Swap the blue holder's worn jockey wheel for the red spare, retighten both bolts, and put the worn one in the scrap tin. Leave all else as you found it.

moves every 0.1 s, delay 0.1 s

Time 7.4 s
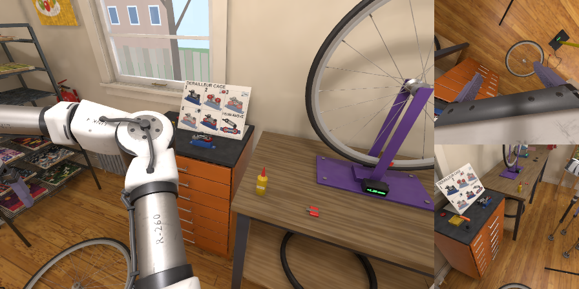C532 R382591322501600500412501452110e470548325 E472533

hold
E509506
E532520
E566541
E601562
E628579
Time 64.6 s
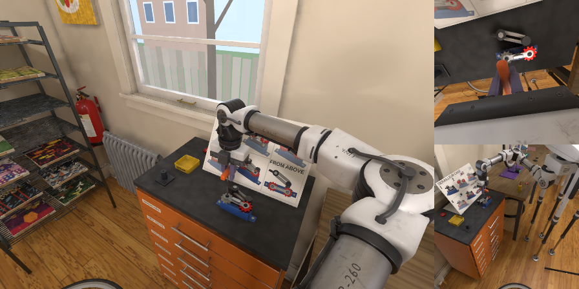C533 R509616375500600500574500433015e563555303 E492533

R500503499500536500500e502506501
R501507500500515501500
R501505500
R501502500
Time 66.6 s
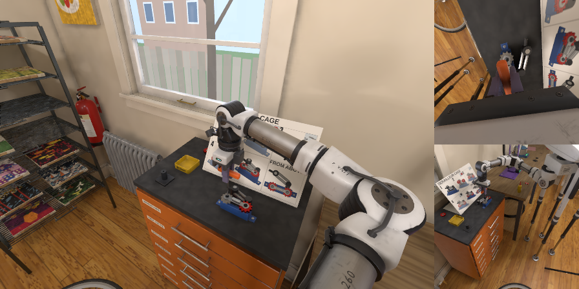C533 R508617375500600499546501589015e565570306 E492533

R500501499500438500500
R501501499500439500500
R501501499500444500500
R500500499500468500500
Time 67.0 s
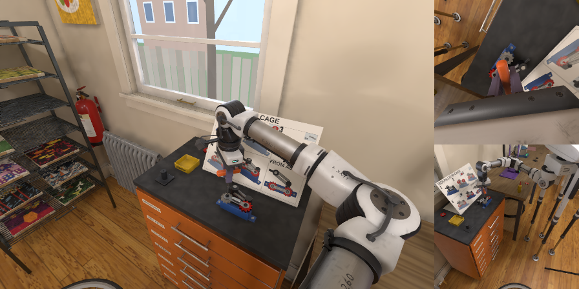C533 R508617375500600500461500592015e565573306 E492533

R500499500500493500500
R500495500500504500500
R500491500e499488499
hold
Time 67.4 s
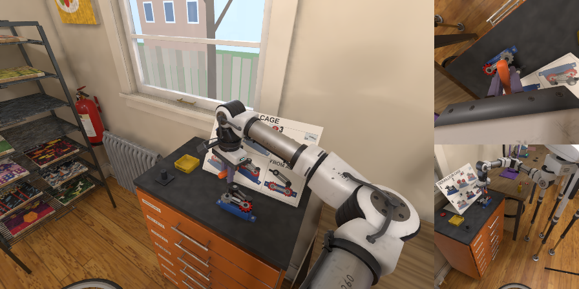C533 R508616374500600500440500580015e565572306 E492533

R500497500
hold
hold
R501495499500503500500
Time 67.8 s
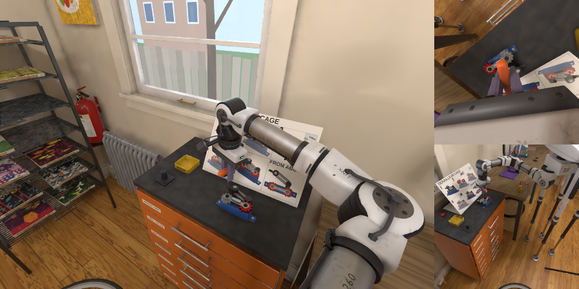C533 R508615374500600500440500580015e565571306 E492533

R502491498500508500500
R504492498500521500500
R505496498499533500500
R506498497499543500500
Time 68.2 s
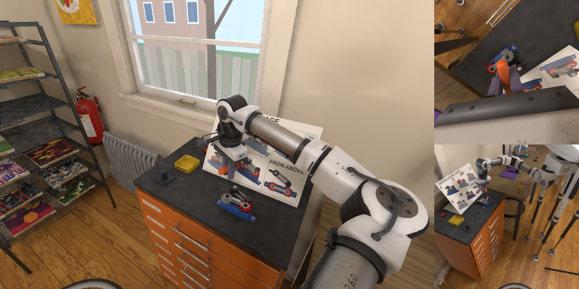C533 R509612374500600500452500587015e565569305 E492533

R507499495500547500500
R508499495500549500500
R508500495500549500500
R508500495500549500500
